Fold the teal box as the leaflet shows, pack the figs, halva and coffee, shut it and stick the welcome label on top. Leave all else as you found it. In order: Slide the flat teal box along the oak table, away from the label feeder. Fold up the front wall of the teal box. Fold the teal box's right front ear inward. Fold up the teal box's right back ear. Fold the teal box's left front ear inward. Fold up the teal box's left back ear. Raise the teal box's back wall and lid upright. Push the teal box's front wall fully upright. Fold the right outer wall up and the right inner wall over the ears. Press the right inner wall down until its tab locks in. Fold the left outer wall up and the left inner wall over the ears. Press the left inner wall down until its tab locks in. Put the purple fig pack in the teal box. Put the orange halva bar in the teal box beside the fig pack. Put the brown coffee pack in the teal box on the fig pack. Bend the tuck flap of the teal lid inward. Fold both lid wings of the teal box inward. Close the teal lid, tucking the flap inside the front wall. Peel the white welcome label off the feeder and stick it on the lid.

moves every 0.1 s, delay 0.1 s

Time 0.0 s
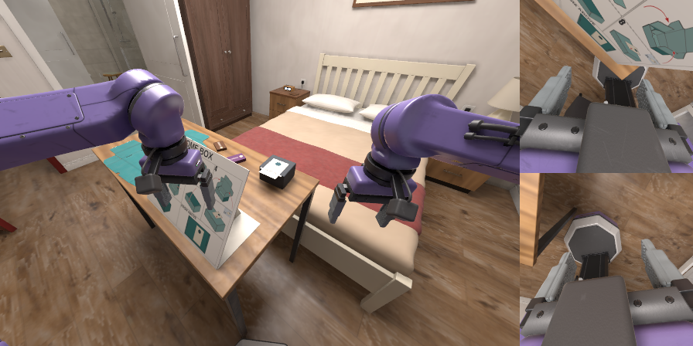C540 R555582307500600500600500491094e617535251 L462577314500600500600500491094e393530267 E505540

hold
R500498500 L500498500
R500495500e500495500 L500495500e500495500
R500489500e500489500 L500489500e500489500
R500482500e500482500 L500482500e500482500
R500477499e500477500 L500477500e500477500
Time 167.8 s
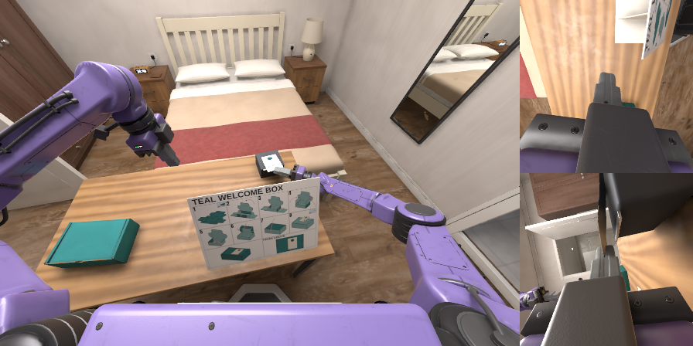C552 R519653375408508539507600496000e599605290 L442593330514599503500503400000e378566272 E500552

R525433493500483499500
R530434494500481500500
R534435493500480500500
R536435491500480500500
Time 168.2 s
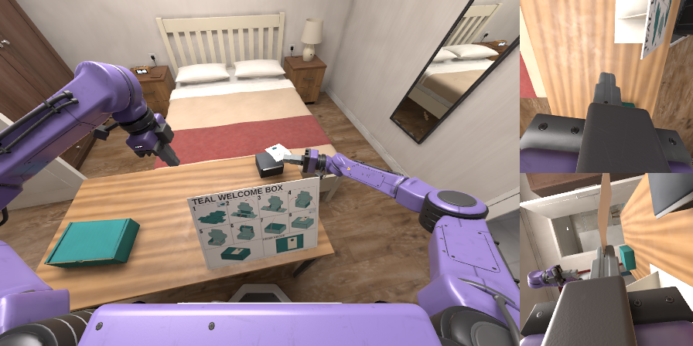C552 R528630373403509521508600498000e608590291 L442593330514599503500504400000e378566273 E500552

R535436484500481500500
R533438476500483501500e515478490
R530443465500487502500
R526449455500490503500
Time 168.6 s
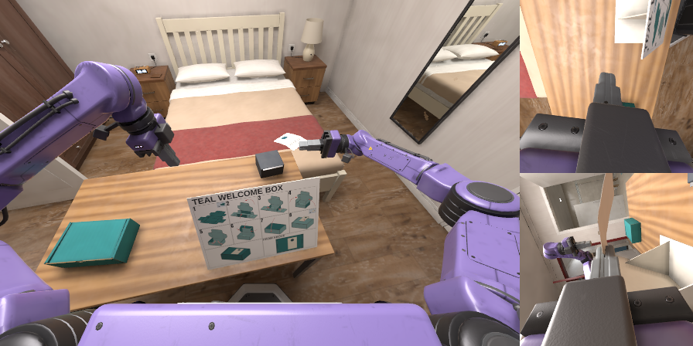C552 R540609367400508501508600500000e612580289 L442593330514599503500504400000e378566273 E500552

R522455446500493504500
R519459440500495505500
R517462437499497505500
R516465439499498505500
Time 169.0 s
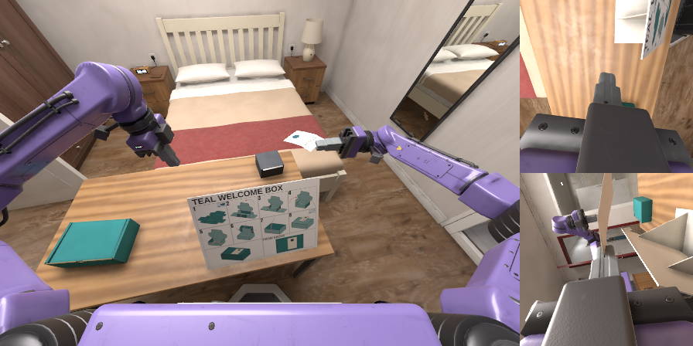C552 R547593349400504494504600500000e624575276 L442593330514599503500503400000e378566273 E500552

R511476457
R505487478500498502500
hold
hold
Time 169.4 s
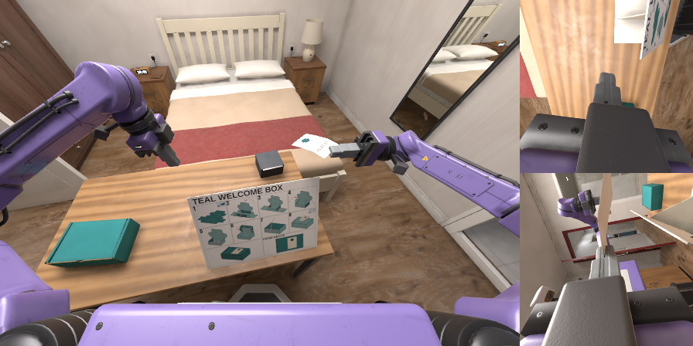C552 R551586335400500492500600500000e631573261 L442593331514599504500504400000e378566273 E500552

hold
R500500499
hold
R501499498
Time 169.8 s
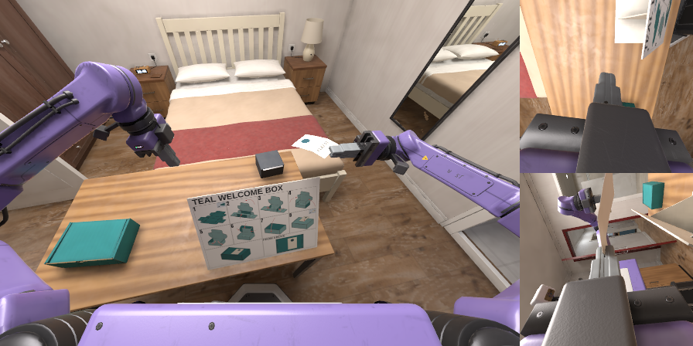C552 R550586335400500491500600500000e631573261 L442593330514599504500504400000e378566273 E500552

R500499498
hold
R500500499
hold
hold
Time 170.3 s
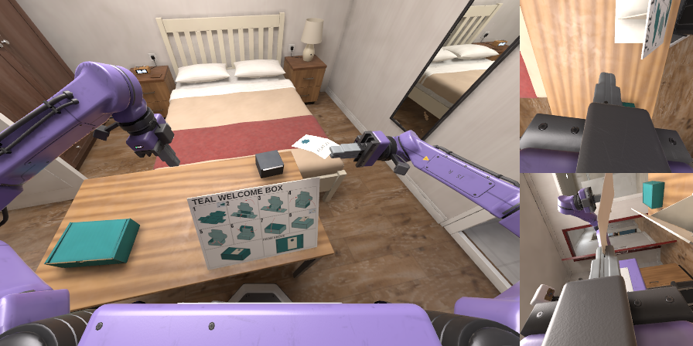C552 R551585334400500491500600500000e632573260 L442593330514599504500504400000e378566273 E500552

hold
B500500501
B500500505
B500500511
B500500518
